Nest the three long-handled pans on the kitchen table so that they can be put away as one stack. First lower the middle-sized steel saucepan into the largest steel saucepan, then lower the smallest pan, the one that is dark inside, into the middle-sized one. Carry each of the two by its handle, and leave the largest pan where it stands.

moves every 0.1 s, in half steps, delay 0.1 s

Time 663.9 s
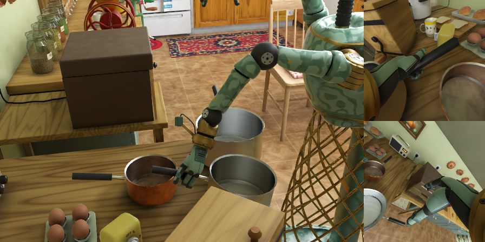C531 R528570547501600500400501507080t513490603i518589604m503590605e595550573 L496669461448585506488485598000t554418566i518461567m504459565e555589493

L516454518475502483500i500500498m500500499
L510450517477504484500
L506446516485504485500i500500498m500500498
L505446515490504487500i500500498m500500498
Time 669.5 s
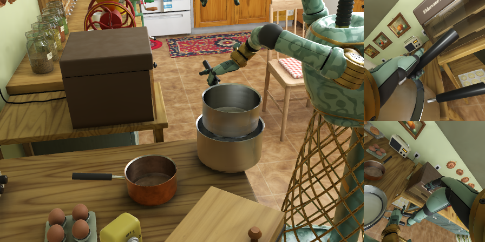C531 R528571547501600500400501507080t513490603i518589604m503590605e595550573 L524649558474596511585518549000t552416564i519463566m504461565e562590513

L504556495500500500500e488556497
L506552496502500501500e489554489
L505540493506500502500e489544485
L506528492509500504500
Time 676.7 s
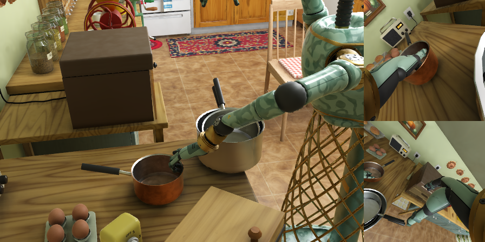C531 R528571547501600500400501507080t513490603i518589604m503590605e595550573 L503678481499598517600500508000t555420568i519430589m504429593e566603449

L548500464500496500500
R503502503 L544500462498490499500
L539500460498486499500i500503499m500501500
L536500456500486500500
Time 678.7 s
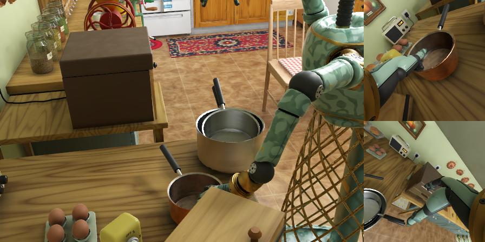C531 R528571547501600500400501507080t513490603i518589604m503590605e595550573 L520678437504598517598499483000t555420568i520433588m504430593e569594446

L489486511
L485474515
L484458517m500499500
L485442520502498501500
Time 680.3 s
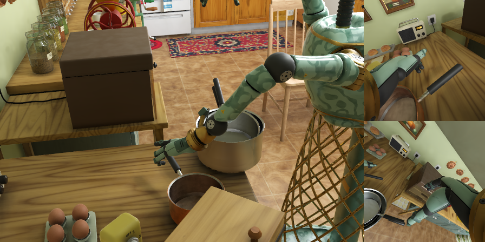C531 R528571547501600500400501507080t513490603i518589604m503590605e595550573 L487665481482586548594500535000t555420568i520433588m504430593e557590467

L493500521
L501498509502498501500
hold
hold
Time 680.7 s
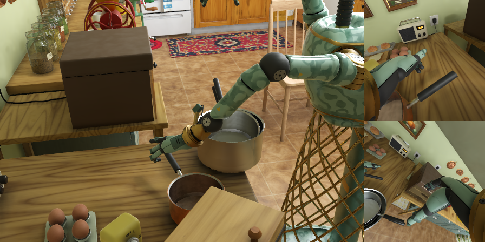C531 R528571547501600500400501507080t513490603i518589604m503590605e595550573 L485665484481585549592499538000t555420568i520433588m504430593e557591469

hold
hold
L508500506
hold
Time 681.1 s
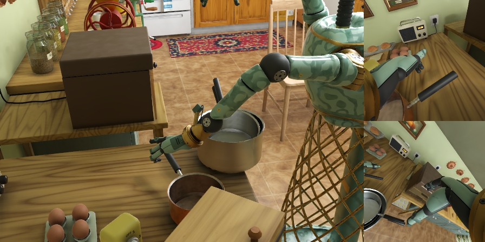C531 R528571547501600500400501507080t513490603i518589604m503590605e595550573 L485665484480585549592499538000t555420568i520433588m504430593e556591470

L508498506499500502500
hold
hold
L508508508500498500500
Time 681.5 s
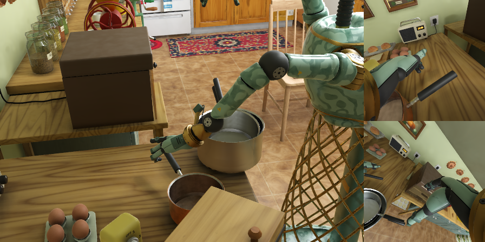C531 R528571547501600500400501507080t513490603i518589604m503590605e595550573 L486665484480585549592500538000t555420568i520433588m504430593e556591471

L510520513
L512534523500496500500
L513546527500492500500
L513548527
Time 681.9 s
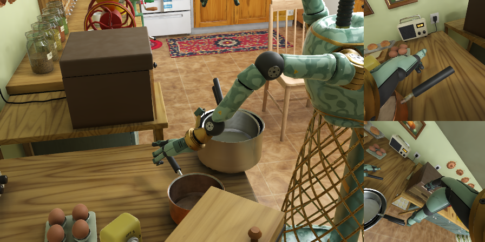C531 R528571547501600500400501507080t513490603i518589604m503590605e595550573 L487672487478585548591499542000t555420568i520433588m504430593e554595479

L514544523500496500500
L516536518
L518526514
L521514513
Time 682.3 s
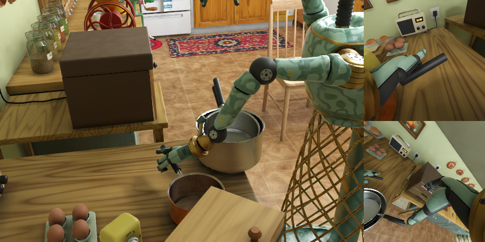C531 R528571547501600500400501507080t513490603i518589604m503590605e595550573 L489680491478585548590499543000t555420568i520433588m504430593e553600485

L521506511i499509495m500511495
L518500510i499520483m501523481
L512500507i499519482m501522480
L509500504i500516480m499506496
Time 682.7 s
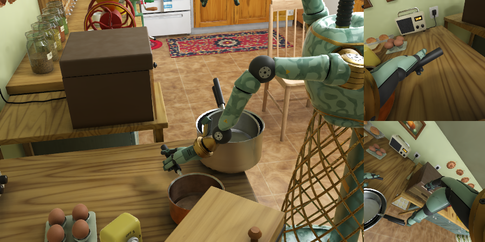C531 R528571547501600500400501507080t513490603i518589604m503590605e595550573 L492681493478585548590499543000t555420567i518449575m505449578e553600487

Li501502498m499502498
Li500502497m501502497
L504496502i500502496m501504495
L501498503m501504494
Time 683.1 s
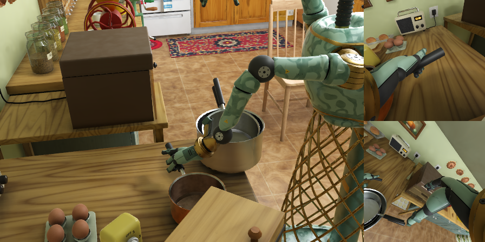C531 R528571547501600500400501507080t513490603i518589604m503590605e595550573 L493682493478585548590499543000t555420567i519455571m504452574e553600487

L501498503500498500500i500503494m500503493
L499500502498498499500i500502494m500503493
L497500501496498498500i500502494m500503494
L496500500i500502494m500502494
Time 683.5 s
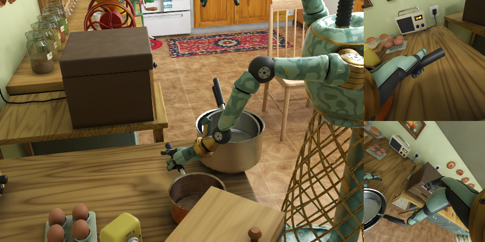C531 R528571547501600500400501507080t513490603i518589604m503590605e595550573 L491682493477585547589499545000t555420567i518459568m504456567e553600488

L496500500498496499500m500501494
L497500501i500502495m500501495
L498502499498498499500m500501496
L498502499496498498500
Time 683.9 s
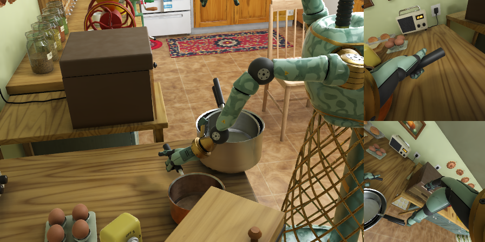C531 R528571547501600500400501507080t513490603i518589604m503590605e595550573 L490683492477586546589499546000t555420567i518460566m504458563e553602488

L497500501i500501497
Lm500500498
Li500501498
L504500502499500497500m500500498
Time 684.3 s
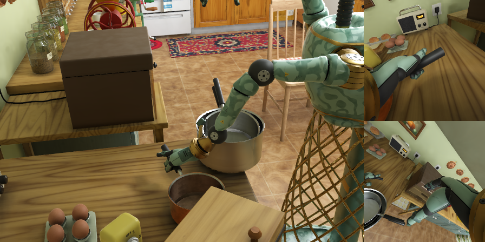C531 R528571547501600500400501507080t513490603i518589604m503590605e595550573 L489683492476586545588500547000t556420567i518461565m504459563e553603488

hold
hold
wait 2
L504498502i500500499m500500499
L502498501
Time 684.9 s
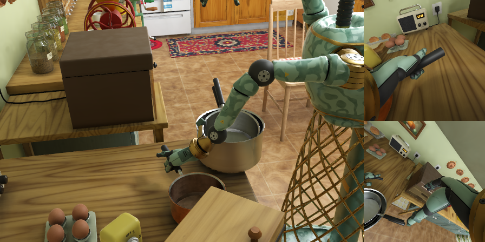C531 R528571547501600500400501507080t513490603i518589604m503590605e595550573 L489683492477586545588499547000t556420567i518462566m504459563e553603488

hold
Li500500499m500499500
Lt499500500
hold
L506496500499500502500
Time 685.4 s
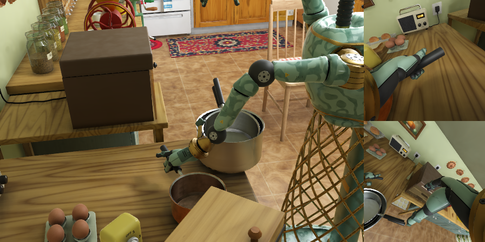C531 R528571547501600500400501507080t513490603i518589604m503590605e595550573 L488683492477586545588499547000t555420566i518462566m504459564e553603488

L506492500498500504500
L507484499497498507500
L509474495497496512500i500500497m500500497
L512466492493496517500
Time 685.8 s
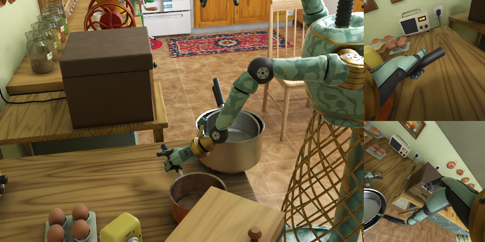C531 R528571547501600500400501507080t513490603i518589604m503590605e595550573 L489680491471585543587505549000t554419566i518462566m504459564e553601491

L515460489491494522500
L517456490487494525500
L520456493482494523500
L521454496479496519500e509480530
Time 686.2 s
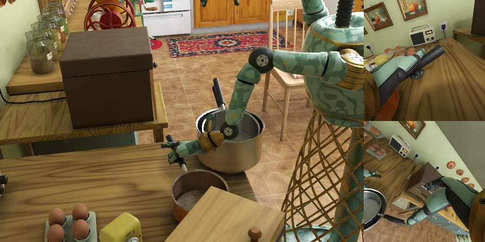C531 R528571547501600500400501507080t513490603i518589604m503590605e595550573 L492672488454582535582523552000t553418564i518462565m504460565e555596499

L520448500478498517500e508472516
L521444502480500511500e511462511
L520444504484502506500e511460505
L513452505488502502500e510464498
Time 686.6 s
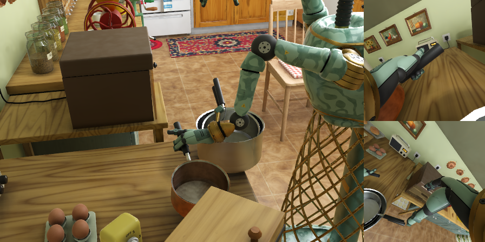C531 R528571547501600500400501507080t513490603i518589604m503590605e595550573 L495661488446580525579538549000t552417564i518463566m504461565e557588502

L508466506492502499500e506476492
L505480504e504486495
L504490502e501498498
Le499502502
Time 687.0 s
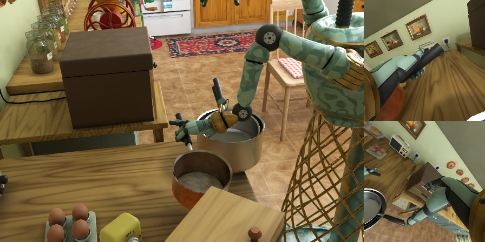C531 R528571547501600500400501507080t513490603i518589604m503590605e595550573 L495656489446580524579539548000t552417564i518463566m504461565e559583500

hold
hold
L508490506494504500500
L513484510494506500500e503488493
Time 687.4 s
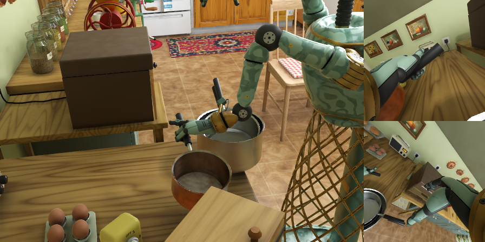C531 R528571547501600500400501507080t513490603i518589604m503590605e595550573 L496656489446580525579539547000t552417564i518463566m504461565e559582500

L519472517494512500500e508474482
L527460524494518500500
L536450533494526500500
L545444538494532500500
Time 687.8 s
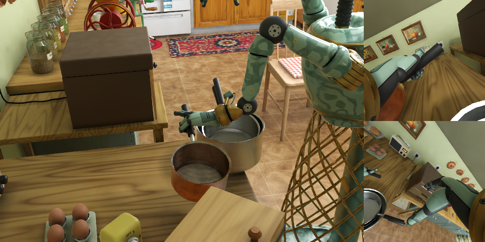C531 R528571547501600500400501507080t513490603i518589604m503590605e595550573 L501648494449581531585540535000t552417564i518463566m504461565e562574497

L548446540493534501500
L550454541491536501500
L552464537493536501500
L553474533493538501500
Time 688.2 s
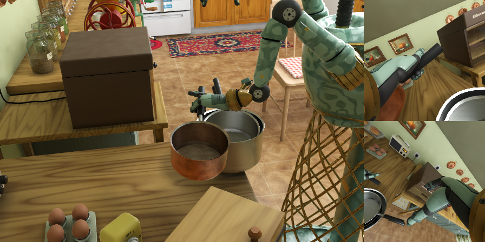C531 R528571547501600500400501507080t513490603i518589604m503590605e595550573 L512639503457581541590542511000t552417564i518463566m504461565e569565495

L553486529493538501500
L552492526494538504500
L553498523494538504500
L553502518494538504500
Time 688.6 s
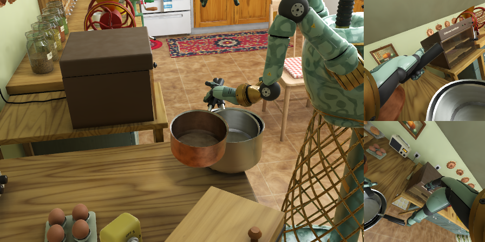C531 R528571547501600500400501507080t513490603i518589604m503590605e595550573 L523637509468581550588544485000t552417564i518463566m504461565e571562491

L553502514495536502500e494506493
L553502509494536504500e493506495
L553504507494538504500
L552504505494538504500
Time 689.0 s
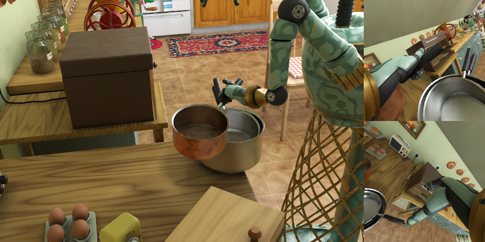C531 R528571547501600500400501507080t513490603i518589604m503590605e595550573 L534638511481581556580546461000t552417564i518463566m504461565e569563488

L550502499494538504500
L547502496495538507500
L546504493495536507500
L545504491496536505500
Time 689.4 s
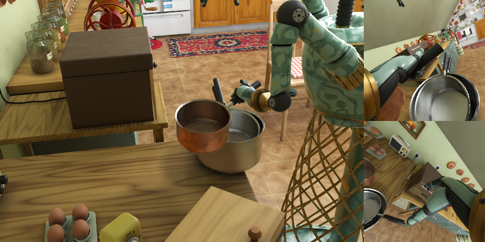C531 R528571547501600500400501507080t513490603i518589604m503590605e595550573 L545639510495581559565547441000t552417564i518463566m504461565e568565484

L544504488498538506500
L543502486497538507500
L539502484497538507500m500498496
L538502481497536507500i500500498
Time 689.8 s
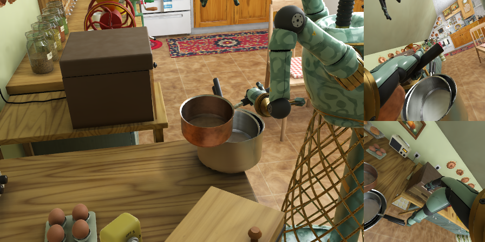C531 R528571547501600500400501507080t513490603i518589604m503590605e595550573 L554640507509581558544549425000t552417564i518463566m504461565e566567481

L536502481500536506500
L535502480500538506500
L531504478500538506500m500498496
L529504477499536508500
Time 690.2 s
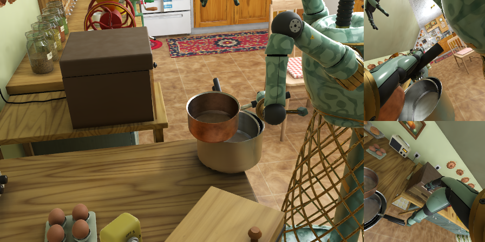C531 R528571547501600500400501507080t513490603i518589604m503590605e595550573 L562641502524580555521551416000t552417564i518463566m504461564e564570479

L526502479501536509500
L523502477501536507500m500498496
L520506478501536507500
L517510479501536507500
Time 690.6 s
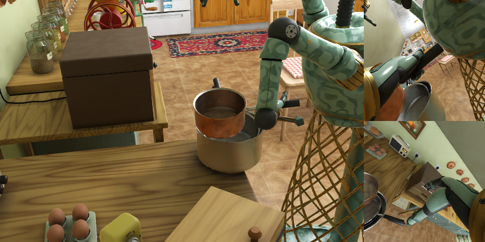C531 R528571547501600500400501507080t513490603i518589604m503590605e595550573 L568643496537580547493552415000t552417564i518463566m504462564e562574479

L515512480502536505500
L512516481504534506500
L510518487503528508500
L508516490501522507500
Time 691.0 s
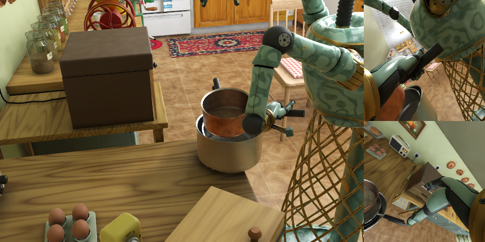C531 R528571547501600500400501507080t513490603i518589604m503590605e595550573 L570646492545580539475554420000t552417564i518464566m504462564e559579479

L505510493502516505500
L504504495502510505500
hold
L504498502
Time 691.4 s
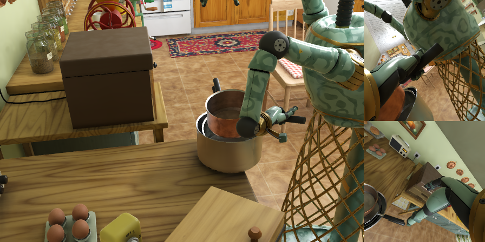C531 R528571547501600500400501507080t513490603i518589604m503590605e595550573 L570648490548580535468554422000t552417564i518464566m504462564e558581480

L503498503501500507500
L501498503503500508500
hold
hold
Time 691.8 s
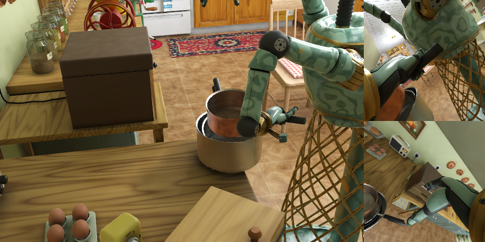C531 R528571547501600500400501507080t513490603i518589604m503590605e595550573 L570648490547581536467554422000t552417564i518464566m504462564e558581480

L503502503503500503500
L502508505505502504500
L502522510506502502500
L503534514504502502500
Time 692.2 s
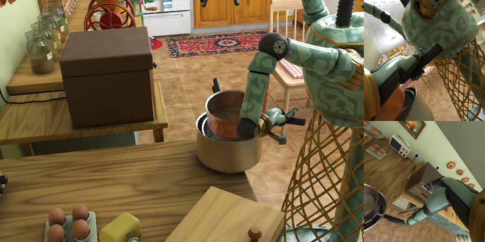C531 R528571547501600500400501507080t513490603i518589604m503590605e595550573 L570651491548580537467555424000t552417564i518464566m504462564e557584480

L502542516502502501500
L500544515500502500500m500498496
L499538513497502497500
L499526508494502493500
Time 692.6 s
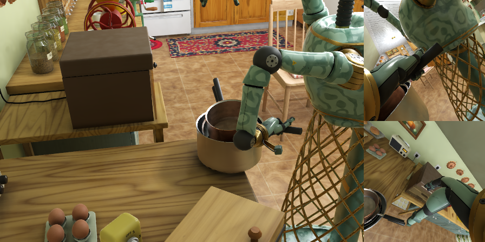C531 R528571547501600500400501507080t513490603i518589604m503590605e595550573 L570661494552578534468556423000t551416564i518464566m504462564e554593481

L497514507493502491500
L497504507491504490500
L497498507491504490500
L498496506492502492500
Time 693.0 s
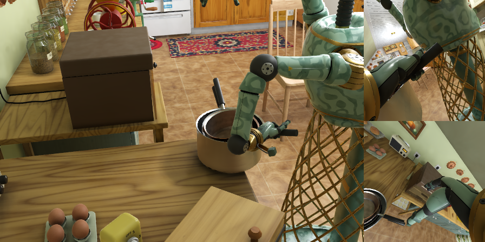C531 R528571547501600500400501507080t513490603i518589604m503590605e595550573 L569663495562574527472553420000t551416564i518464566m504462564e553598484

L498496504497502497500
L499494502500502500500
hold
L501496503501500503500
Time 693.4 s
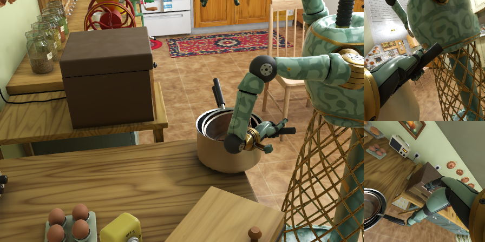C531 R528571547501600500400501507080t513490603i518589604m503590605e595550573 L569663495565572524473552419000t551416564i518464566m504462564e553599485

L501498503
hold
L501498503500500500500t502502503m500498497
Li500495505m500496506
